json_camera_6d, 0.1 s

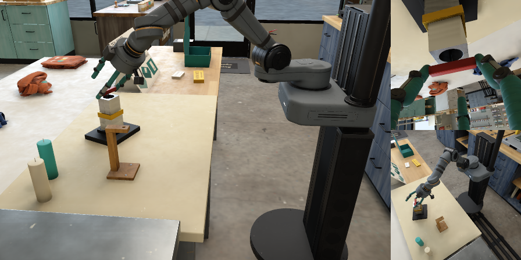R -315 -149 1150, -61 48 62, -11 73 -67, 81. Base. Camera 566, 0 -89 -45
{"arm": {"position": [-0.315, -0.149, 1.150], "rotation": [0.783, 0.480, 0.396, -0.107, 0.731, -0.674], "gripper": 0.081}, "base": [0.000, 0.000, 0.000]}

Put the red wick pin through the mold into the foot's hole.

{"arm": {"position": [-0.315, -0.140, 1.155], "rotation": [0.783, 0.480, 0.397, -0.107, 0.732, -0.673], "gripper": 0.074}, "base": [0.000, 0.000, 0.000]}
